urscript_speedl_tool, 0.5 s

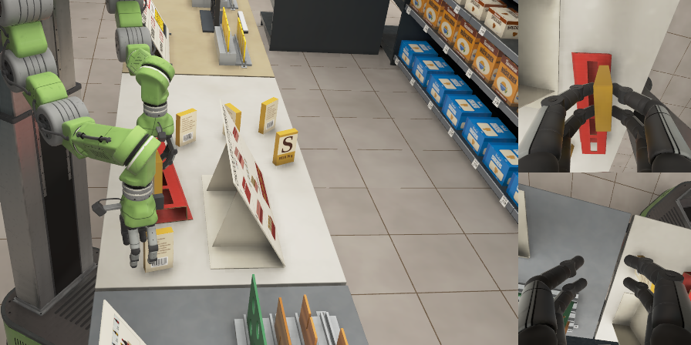R -177 887 1009, 0 100 1, -38 -1 93, 55, tips 19 -36 147, 18 35 146, -18 36 147, -18 -35 147. L -192 898 1373, 0 100 1, -95 0 -31, 16, tips 19 14 147, 18 -18 147, -18 -17 146, -18 15 146. Base. Camera 1864, 5 55 83, 100 -9 0

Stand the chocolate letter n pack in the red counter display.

speedl(in_tool([-0.003, 0.007, -0.004, 0.01, 0.00, 0.00]), a=5) # right
rq_move(143) # right
set_thumb([0.000, 0.000, 0.000]) # right
set_index([0.000, 0.000, 0.000]) # right
set_middle([0.000, 0.000, 0.000]) # right
set_ring([0.000, 0.000, 0.000]) # right
speedl(in_tool([-0.007, -0.003, -0.001, 0.00, 0.01, 0.00]), a=5) # left
rq_move(254) # left
set_thumb([0.000, 0.000, 0.000]) # left
set_index([0.000, 0.000, 0.000]) # left
set_middle([0.000, 0.000, 0.000]) # left
set_ring([0.000, 0.000, 0.000]) # left
set_base([-0.140, 0.212, -0.011])
